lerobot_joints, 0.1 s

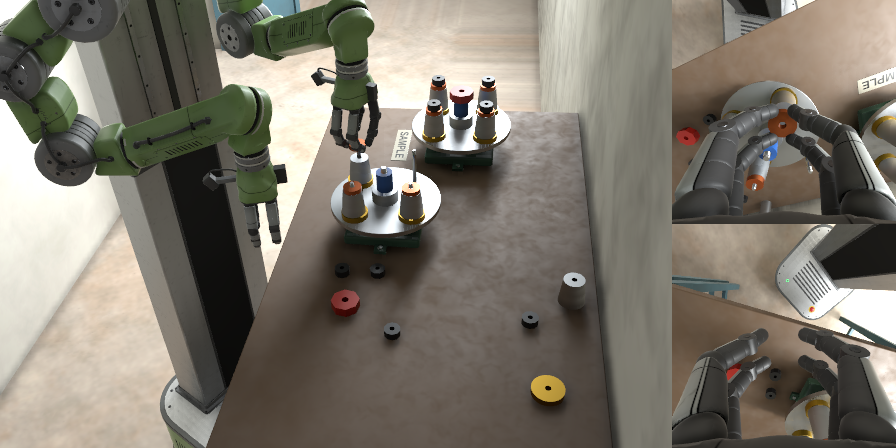R joints -41 -56 54 108 130 135 32, 228 -70 110, 0 0 -100, -74 67 0, 33, tips 19 -25 147, 18 24 146, -18 25 147, -18 -24 146. L joints -2 -63 54 123 117 151 37, 233 194 164, 0 0 -100, -13 99 0, 9, tips 19 11 146, 18 -14 146, -18 -14 146, -18 10 146. Torso joints 829. Base. Camera 1071 -732 960, -55 55 -63, 75 65 -8
{"right_j1.pos": -40.7, "right_j2.pos": -55.5, "right_j3.pos": 53.7, "right_j4.pos": 108.0, "right_j5.pos": 129.7, "right_j6.pos": 134.8, "right_j7.pos": 32.4, "right_grip.pos": 26, "right_thumb_x.pos": 18.8, "right_thumb_y.pos": -24.6, "right_thumb_z.pos": 146.5, "right_index_x.pos": 18.4, "right_index_y.pos": 24.1, "right_index_z.pos": 146.3, "right_middle_x.pos": -18.4, "right_middle_y.pos": 24.8, "right_middle_z.pos": 146.5, "right_ring_x.pos": -18.4, "right_ring_y.pos": -24.5, "right_ring_z.pos": 146.4, "left_j1.pos": -1.7, "left_j2.pos": -62.8, "left_j3.pos": 53.5, "left_j4.pos": 122.9, "left_j5.pos": 117.4, "left_j6.pos": 150.7, "left_j7.pos": 36.8, "left_grip.pos": 7, "left_thumb_x.pos": 18.7, "left_thumb_y.pos": 10.9, "left_thumb_z.pos": 145.6, "left_index_x.pos": 18.4, "left_index_y.pos": -14.0, "left_index_z.pos": 145.8, "left_middle_x.pos": -18.4, "left_middle_y.pos": -14.4, "left_middle_z.pos": 145.6, "left_ring_x.pos": -18.4, "left_ring_y.pos": 10.2, "left_ring_z.pos": 145.6, "t1.pos": 828.8, "forward.pos": 0.0, "left.pos": 0.0, "turn_left.pos": 0.0}

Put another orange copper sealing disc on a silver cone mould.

{"right_j1.pos": -40.7, "right_j2.pos": -55.5, "right_j3.pos": 53.7, "right_j4.pos": 108.0, "right_j5.pos": 129.7, "right_j6.pos": 134.8, "right_j7.pos": 32.4, "right_grip.pos": 26, "right_thumb_x.pos": 18.8, "right_thumb_y.pos": -24.7, "right_thumb_z.pos": 146.5, "right_index_x.pos": 18.4, "right_index_y.pos": 23.9, "right_index_z.pos": 146.2, "right_middle_x.pos": -18.4, "right_middle_y.pos": 24.9, "right_middle_z.pos": 146.5, "right_ring_x.pos": -18.4, "right_ring_y.pos": -25.1, "right_ring_z.pos": 146.4, "left_j1.pos": -1.7, "left_j2.pos": -62.3, "left_j3.pos": 52.7, "left_j4.pos": 123.0, "left_j5.pos": 117.8, "left_j6.pos": 150.2, "left_j7.pos": 37.2, "left_grip.pos": 0, "left_thumb_x.pos": 18.3, "left_thumb_y.pos": 3.0, "left_thumb_z.pos": 142.3, "left_index_x.pos": 19.4, "left_index_y.pos": -2.0, "left_index_z.pos": 140.8, "left_middle_x.pos": -17.4, "left_middle_y.pos": -3.4, "left_middle_z.pos": 141.6, "left_ring_x.pos": -17.4, "left_ring_y.pos": 0.2, "left_ring_z.pos": 141.6, "t1.pos": 828.8, "forward.pos": -0.1, "left.pos": -0.1, "turn_left.pos": 0.0}
